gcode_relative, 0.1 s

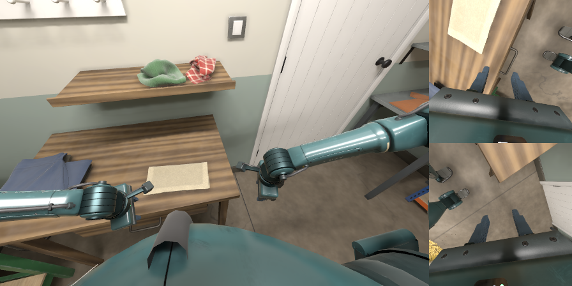R 346 -230 880, 17 -6 -98, 93 -31 18, 50. L 369 198 872, 31 1 -95, -94 -16 -31, 49. Base. Head -12 46. Camera 108 -16 1401, 68 -14 -72, -20 -98 0

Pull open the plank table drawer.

T2 G91 G1 X-10.1 Y5.7 Z-7.7 A-0.7 B-2.4 C-1.3 S44.7
